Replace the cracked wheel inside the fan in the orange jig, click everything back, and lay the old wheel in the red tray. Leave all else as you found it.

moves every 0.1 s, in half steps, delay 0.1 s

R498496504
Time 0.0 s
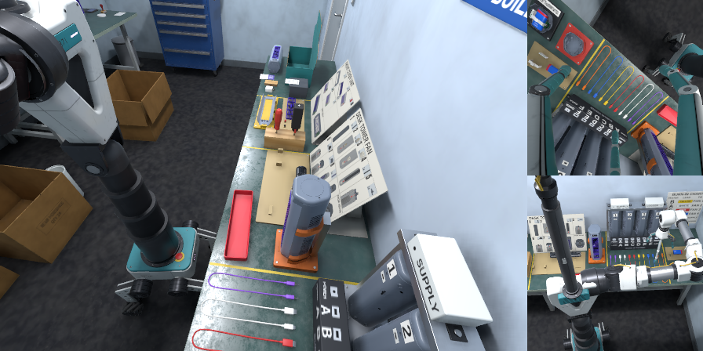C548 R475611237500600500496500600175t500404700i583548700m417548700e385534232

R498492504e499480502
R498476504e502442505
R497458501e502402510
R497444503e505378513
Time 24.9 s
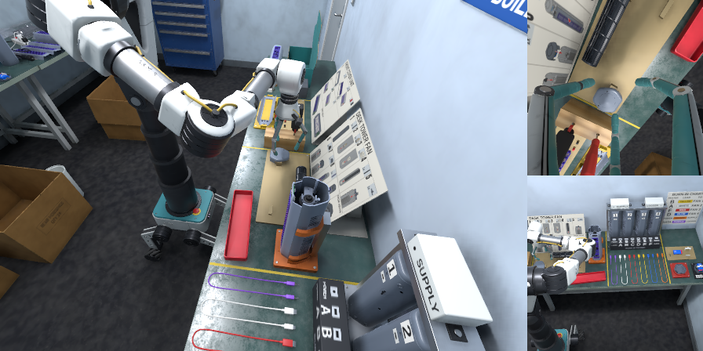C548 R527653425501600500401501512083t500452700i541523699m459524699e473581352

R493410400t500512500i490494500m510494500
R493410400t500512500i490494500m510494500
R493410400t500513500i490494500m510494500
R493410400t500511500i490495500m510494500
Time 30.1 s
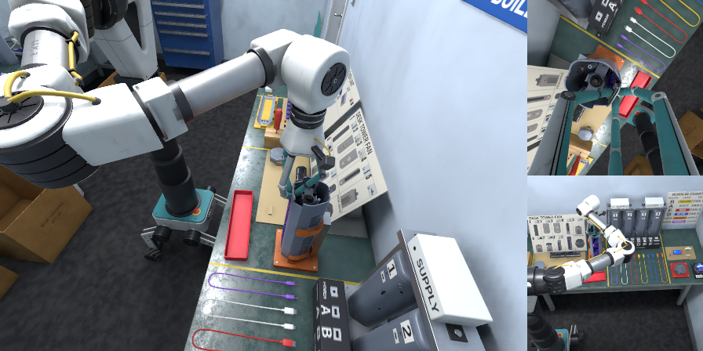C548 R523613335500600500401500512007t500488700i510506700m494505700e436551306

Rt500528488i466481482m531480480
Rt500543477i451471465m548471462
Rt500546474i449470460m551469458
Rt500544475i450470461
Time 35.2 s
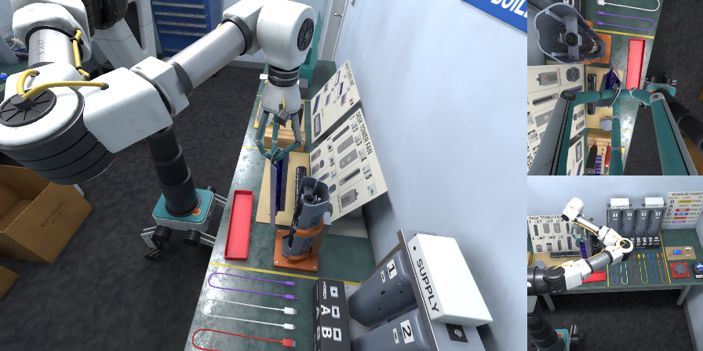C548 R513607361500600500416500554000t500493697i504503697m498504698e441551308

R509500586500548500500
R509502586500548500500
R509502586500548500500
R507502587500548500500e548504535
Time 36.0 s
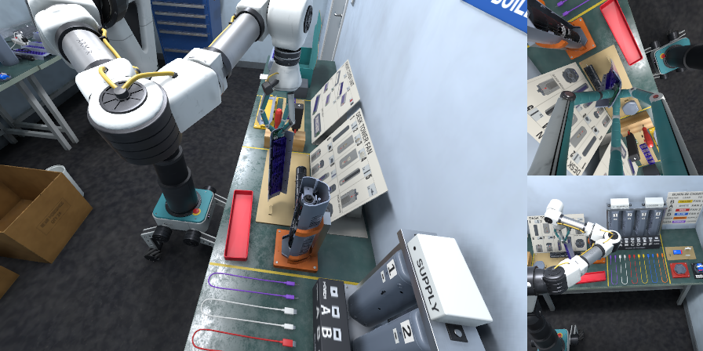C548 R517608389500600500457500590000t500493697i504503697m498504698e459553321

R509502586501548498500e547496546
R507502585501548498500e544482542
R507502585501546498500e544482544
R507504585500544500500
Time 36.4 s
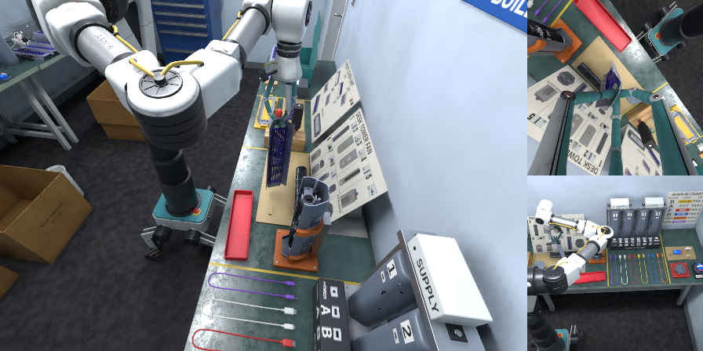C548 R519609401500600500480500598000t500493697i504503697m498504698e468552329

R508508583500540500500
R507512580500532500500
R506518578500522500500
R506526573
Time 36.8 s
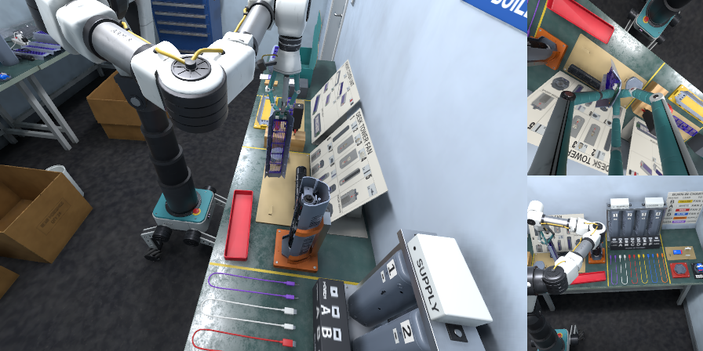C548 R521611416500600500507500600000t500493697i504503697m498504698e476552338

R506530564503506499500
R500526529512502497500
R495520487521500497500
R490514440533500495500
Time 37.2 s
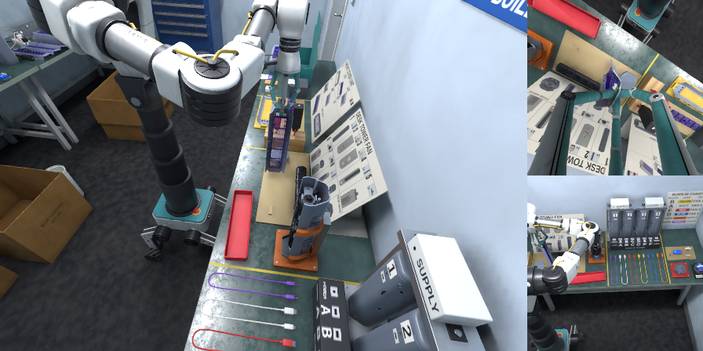C548 R522615427500600501512499599000t500493697i504503697m498504698e480555345

R486514415540500494500
R485520399545500494500e369538372
R485526394546500495500t500543477
R485536394548500496500
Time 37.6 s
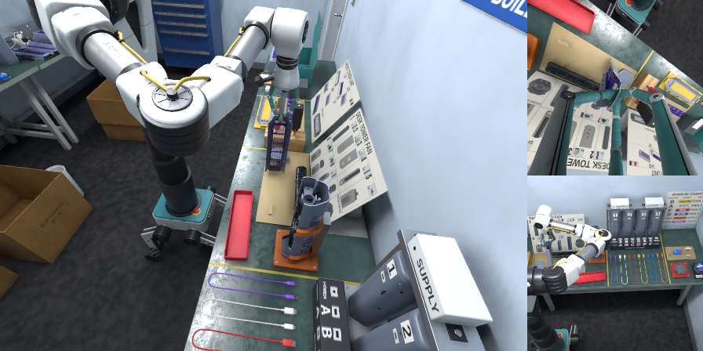C548 R521618416503598522512478597000t500493697i504504697m498504698e465560328

R484544396548500496500t500542477
R483554398548500496500
R484560400548500496500
R488560402547500493500
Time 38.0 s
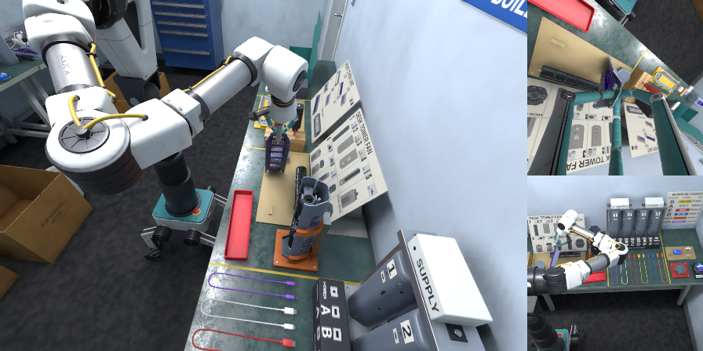C548 R518623400505588547511452587000t500493697i504504697m498504698e441563311

R488558402547500493500
R487562404547500493500
R490568407545500494500
R489578409540502494500
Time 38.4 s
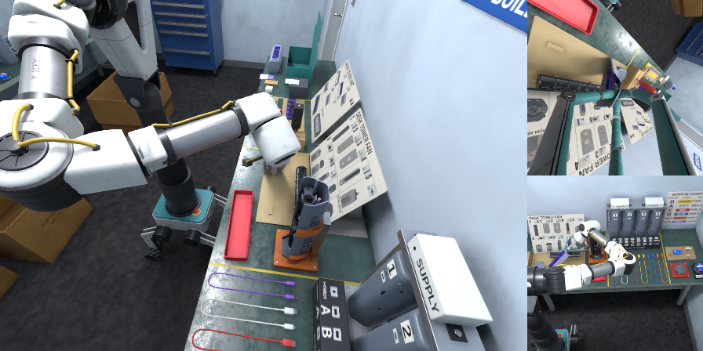C548 R516632385508571570509430571000t500493697i504504697m498504698e425564305

R489588409533502495500
R487600413526500496500e509552524
R488606420520500496500e525558531
R489608433e532558536
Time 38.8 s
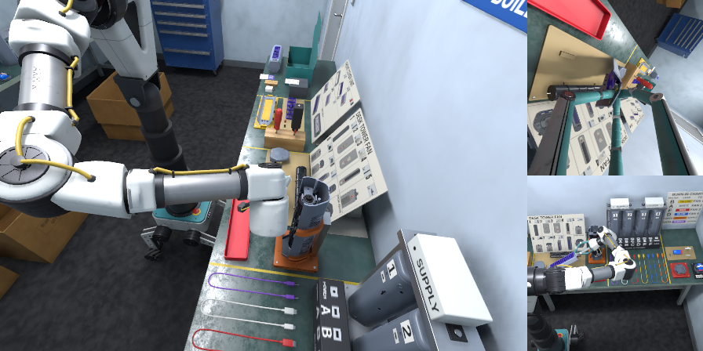C548 R515644372510556582507417556000t500493697i504504697m498504698e422571307

R489606447e537556539
R491596461
R494586471496500500500t500544476
R495572482493500501500t500545475
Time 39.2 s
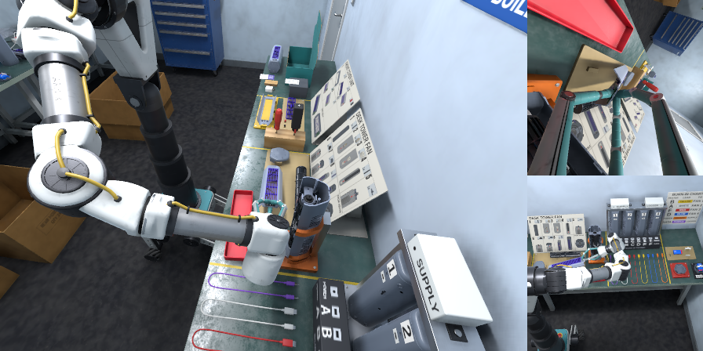C548 R514663360511549587506413549000t500491698i504504697m498504698e427580313

R494560489i451470462
R494550493491500500500
R496542494
R497534497m550469460
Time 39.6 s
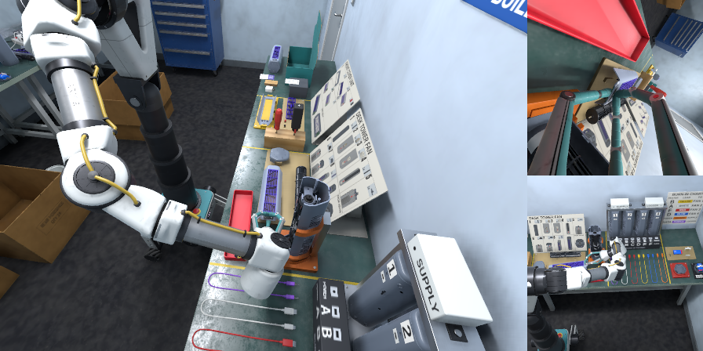C548 R513674357511550586506413550000t500489699i504503697m498503698e432586318

R498526499t500548473
R500518500
R499512502493500501500
hold
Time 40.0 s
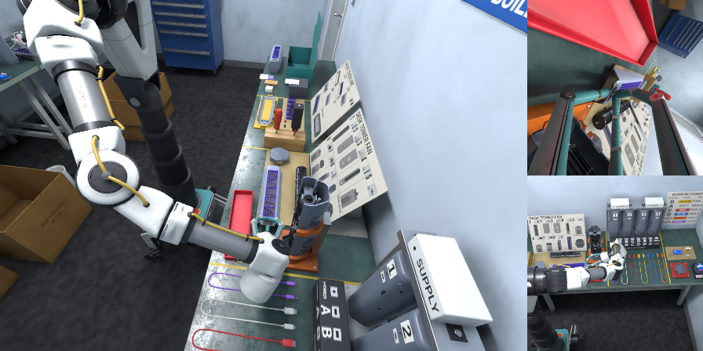C548 R513680356511551585506414551001t500488700i504503697m498503698e434589321

hold
Ri451471463
R497500501
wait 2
Rt500545476i455474468m545472466
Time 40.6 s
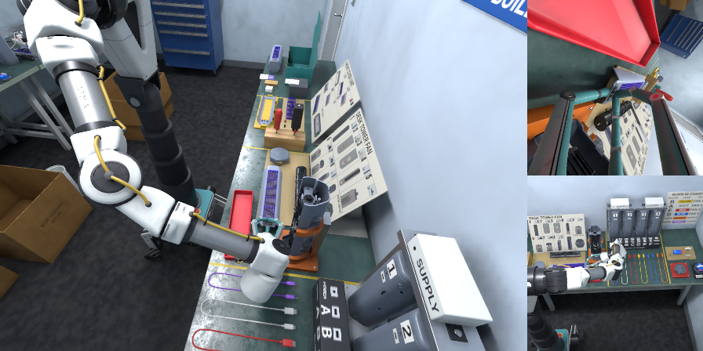C548 R513681356511552585507414551001t500488700i504503697m498503698e435589322

Rt500525488i476486486m523485485
Rt500500497i504502500m495501499
Rt500491500i515507503m484507502
Rt500490500
R498496504498500499500t500490501i512506503m487506503
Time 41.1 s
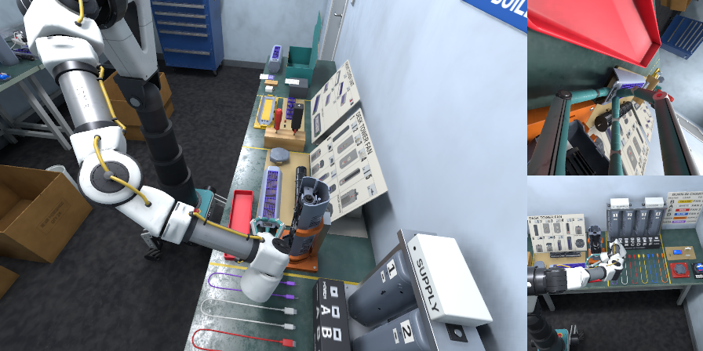C548 R513681356510553584507415552017t500483699i512507698m489507698e434589321

Rt500497501i504502501m496502501
Rt500501500i501501500
hold
hold
R497496497
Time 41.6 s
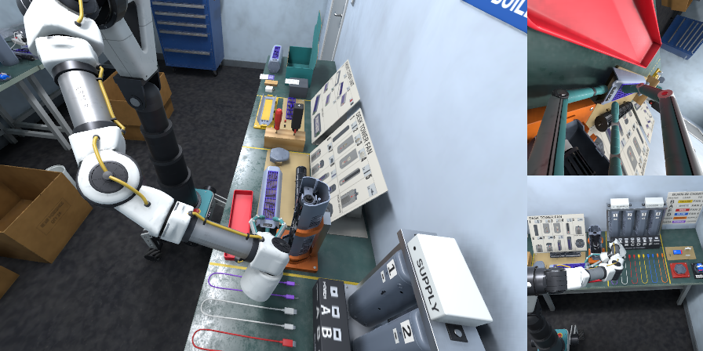C548 R513681356510553584507415553031t500478700i519511700m481511700e434589321

R496496489
R496494476
R492490464498498499500
R487472457494492495500
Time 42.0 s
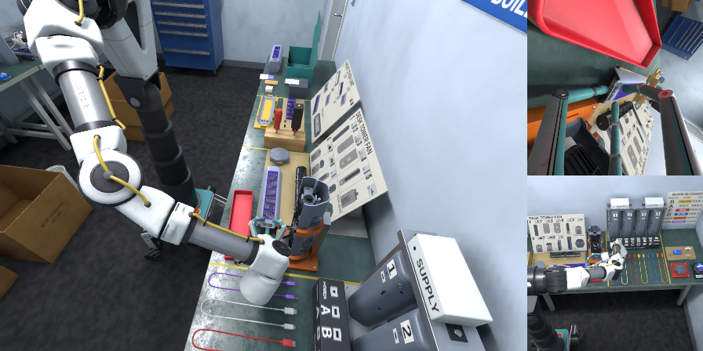C548 R513681353511553584506415553031t500478699i519511699m481511700e435589321

R482450457489484491500e493464473
R479424460482476485500e476444452
R476410467479470484500t500497500i503502500m497502500
R477402474477468483500t500492500i507504500m492504500
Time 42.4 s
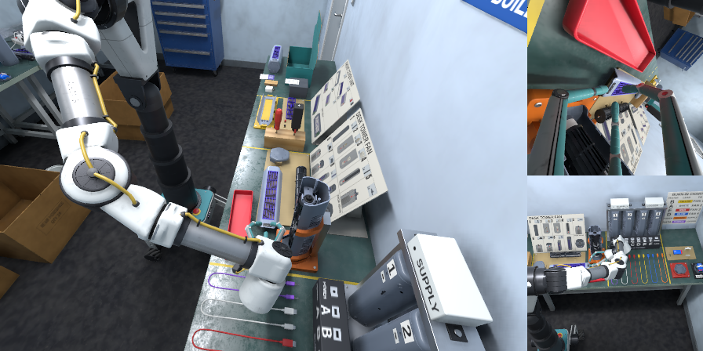C548 R510673346506558581497419558031t500478699i519511699m481511700e433583317

R480402482475466482500t500486500i512507500m488507500
R488404488476466480500t500484500i514508500m486508500
R494408495476466480500t500488500i511506500m489506500
R498408499476466480500
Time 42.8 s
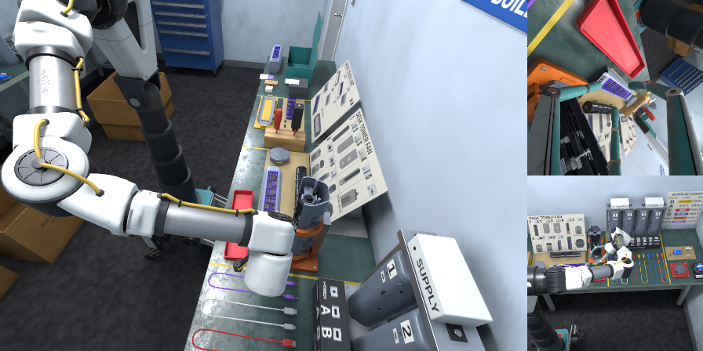C548 R507660342499568573479428566058t500464699i530517700m470517700e426572308

R497410501475464482500
R499410502475464482500
R499414502476464480500e491456485
R499414502476466480500
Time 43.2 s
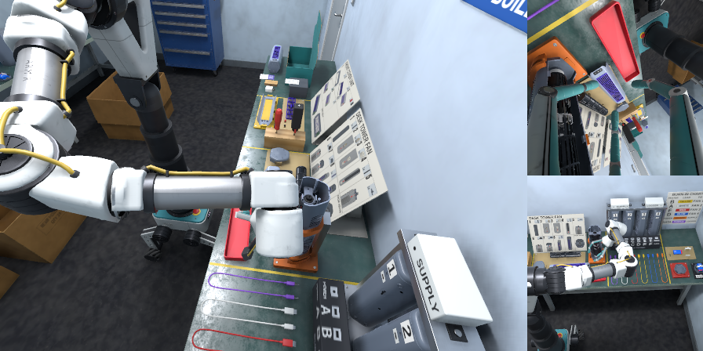C548 R506645340493579561456443569071t500458699i536520699m464521700e423564305

R497414503476466480500
R497412503476466480500
R497412503475466482500
R497414503475466482500
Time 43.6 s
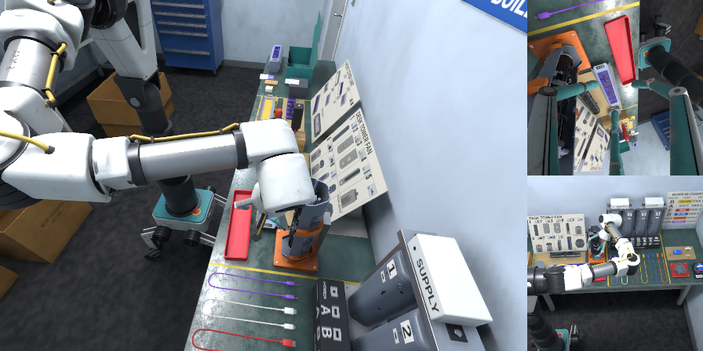C548 R506632339492588547437459566071t500458699i536520699m464521700e421557302

R498414504475466482500
R499416502476466480500
R503420503476466480500
R512426503476464480500
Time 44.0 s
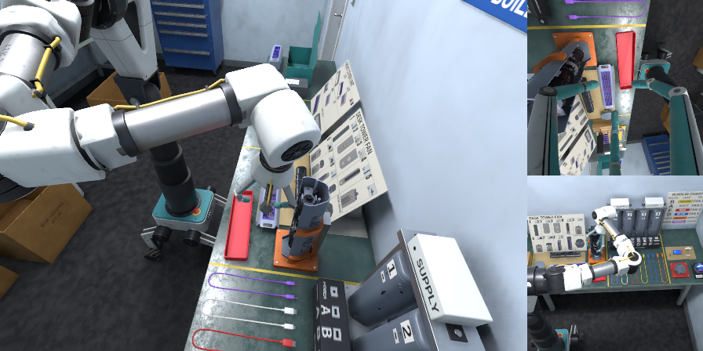C548 R506618338494594532421476556071t500458699i536520699m464521700e420553301

R521436503475464482500
R537446501475466482500
R548458500475466482500
R560468499476466480500
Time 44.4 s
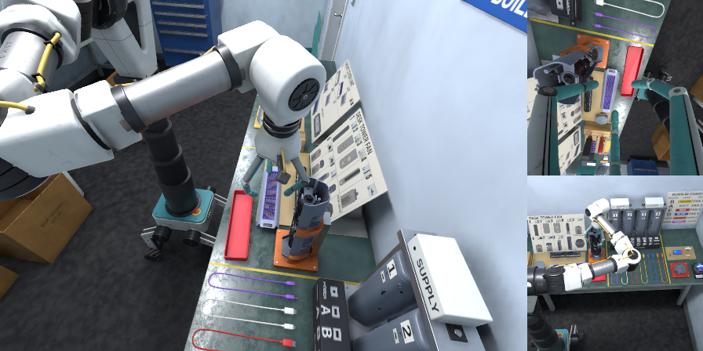C548 R511608337500598518409492541071t500458699i536520699m464521700e423551301

R566476499474466479500
R569482499476466480500
R567484498476470480500e539506516
R555486499481476485500e532500512
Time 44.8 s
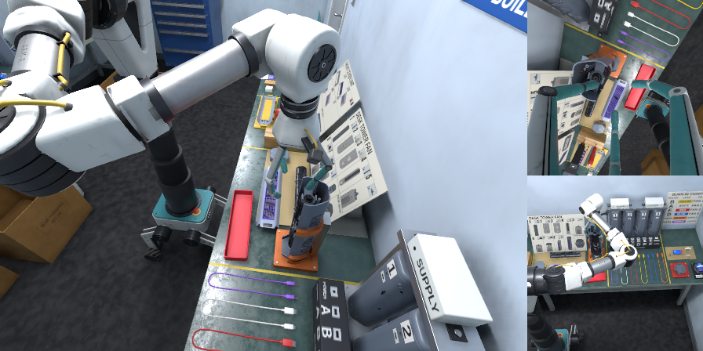C548 R521605336507600506403505525071t500458699i536520699m464521700e431553304

R539490500485482489500
R522492501
hold
hold
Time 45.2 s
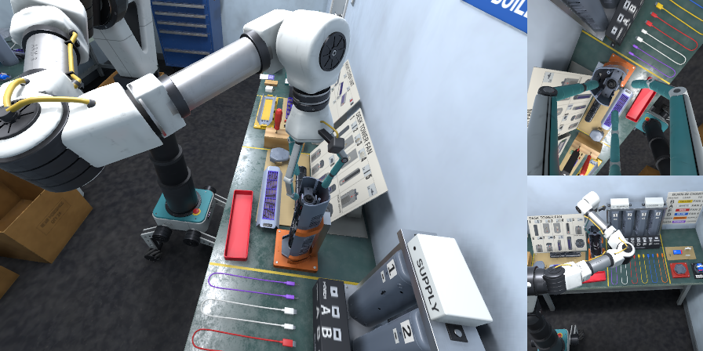C548 R530604335513599498402514512071t500458699i536520699m464521700e436553306

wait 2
R497502503
R497508501
R497518501500498500500
R499528502
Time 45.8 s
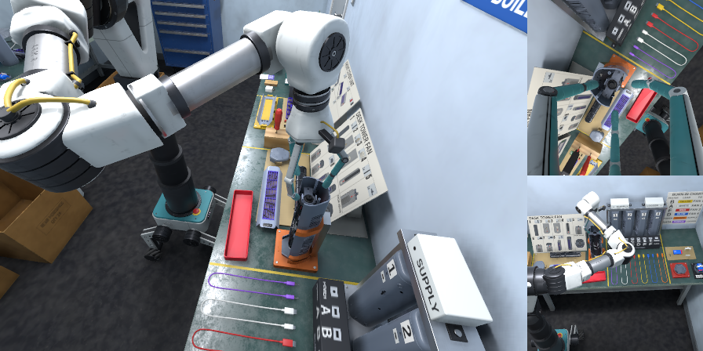C548 R530604334514599498402514512071t500458699i536520699m464521700e435553306

R498536504500496500500
R497540503
R497540503501496498500
R497540501
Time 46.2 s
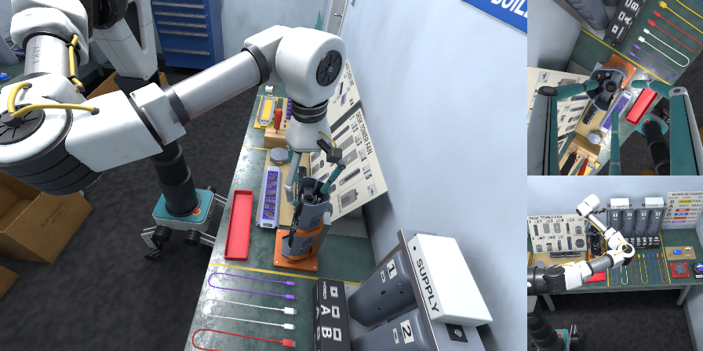C548 R530610334514599499402514511071t500458699i536520699m464521700e435555306

R497532501
R499522502500498500500
hold
R498502504
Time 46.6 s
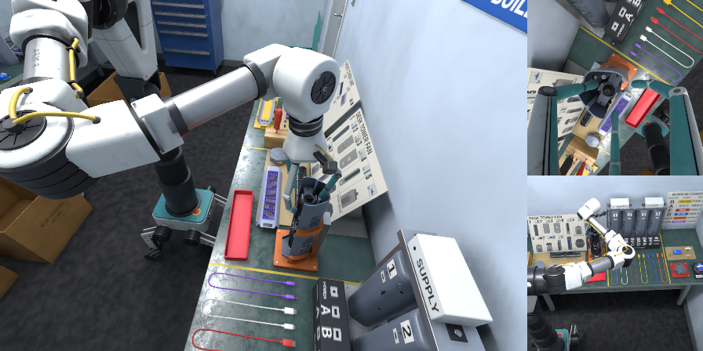C548 R530616334514599499401514510071t500458699i536520699m464521700e433557306

hold
Rt500503500i497499500m503499500
Rt500505500i496498500m505498500
Ri496498500
Rt500501500i496497500m505497500
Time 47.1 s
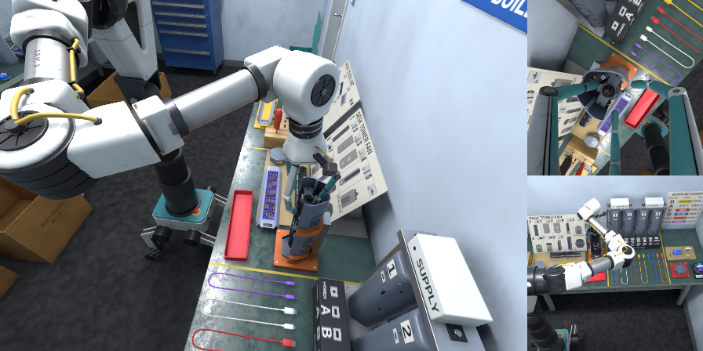C548 R530617334514599499401514509066t500460699i534520700m466520700e433557306

Rt500499500i496497500m505497500
Ri496498500m505497500
Ri495498500m505497500
Ri495498500m505497500
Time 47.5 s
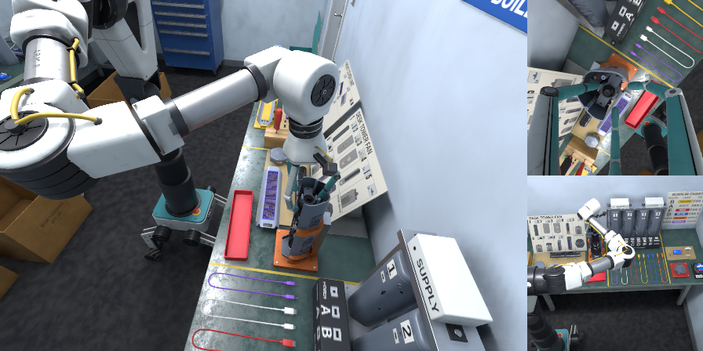C548 R530617334514599499401514509058t500461699i529517700m472516700e433557306

Ri495497500m505497500
Ri496497500m505497500
Ri496497500m505497500
Ri496497500m505497500
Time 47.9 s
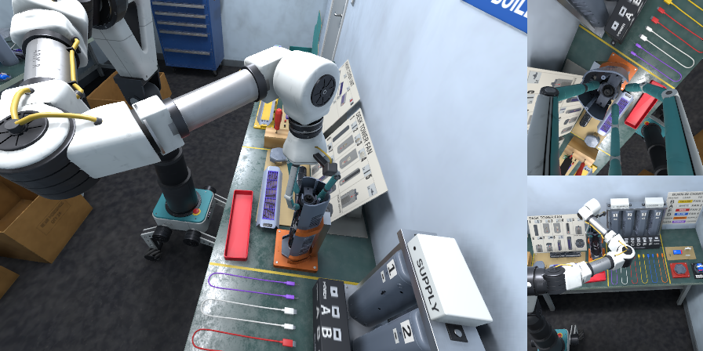C548 R530617334514599499401514509049t500461699i524514700m478513700e433557306

Ri495498500m505497500
Ri495498500m505497500
Ri495498500m505497500
Ri496497500m505497500
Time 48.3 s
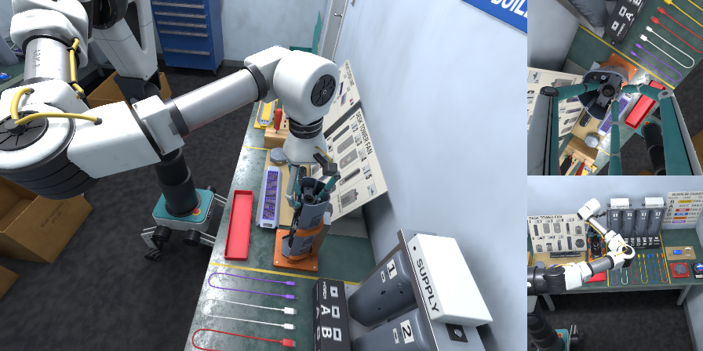C548 R530617334514599499401514509040t500461699i518511700m484509700e433557306

Ri496497500m505497500
Ri496497500m505497500
Ri496498500m501499499
Ri496498500
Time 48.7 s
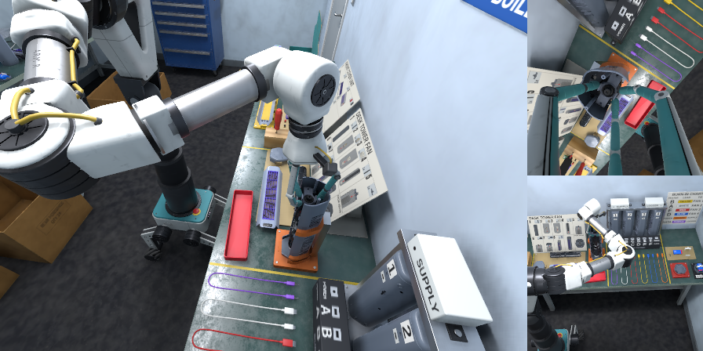C548 R530617334514599499401514509032t500460700i513507700m489507700e433557306

Rt500501500i498499500m504498499
Rt500513498i486492494m518490493
Rt500523495i476485488m528484487
Rt500523495i474484487m528483486
Rt500524494m526481486
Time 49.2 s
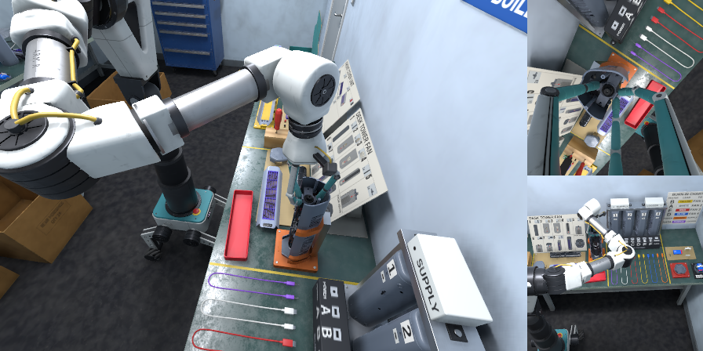C548 R530617334514599499401514509025t500462699i505506698m494508699e433557306

Rt500521495i481486490m521484488
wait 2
R498494504
R498492504
R498488504
R498482504
R497478503
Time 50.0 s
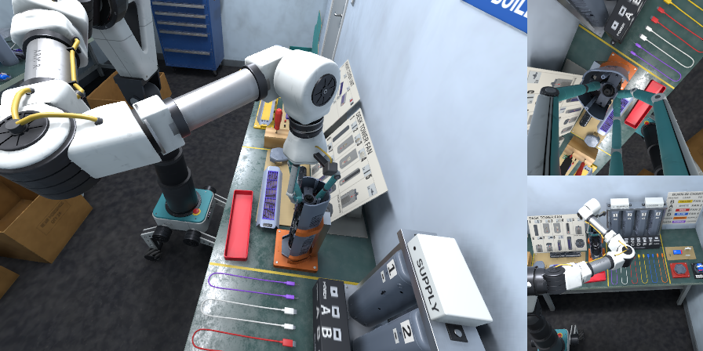C548 R530616334514599499401514509022t500463699i505506697m496506698e433557306

R495470502t500524494i477483487m524481486
R492468503t500521495i481485489m521483488
R492460503
R494450504
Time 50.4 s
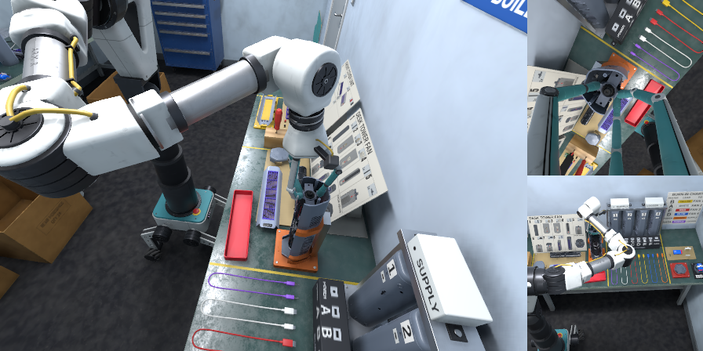C548 R530612334514599499401514509022t500463699i504506697m497506698e434556306

R495444502
R497450503
R499462502
R498478504
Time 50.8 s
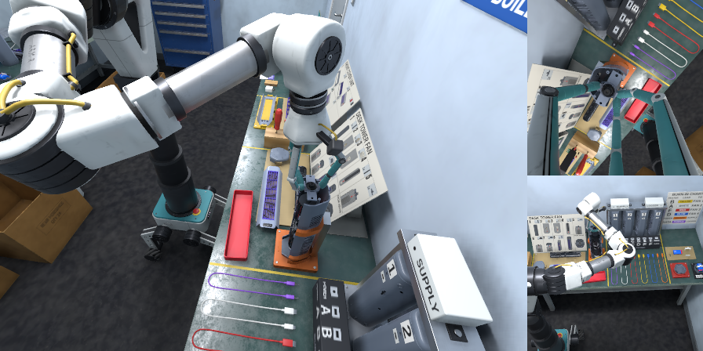C548 R529604334514599499401514509022t500462699i504506697m496506698e434553306

hold
hold
hold
R500496515
R502496534
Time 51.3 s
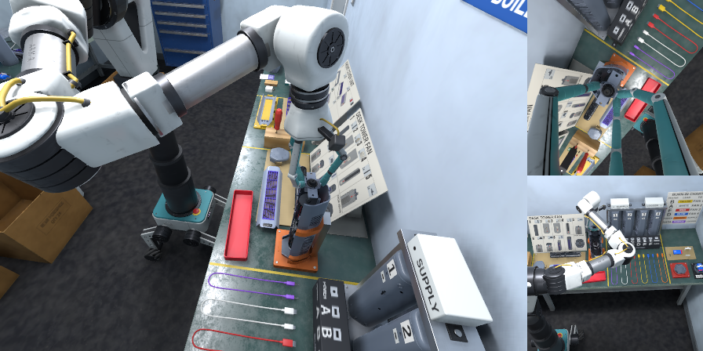C548 R529602334514599499401514509022t500462699i504506697m496506698e435553306

R505494566
R510494595
R513498616
R515504626
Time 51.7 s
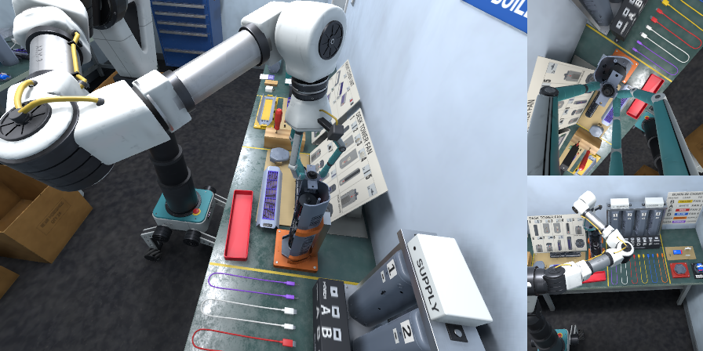C548 R530602343514599499401514509022t500462699i504506697m496506698e439554308

R516518624
R516534619
R515554612e549532542
R514568608502502501500
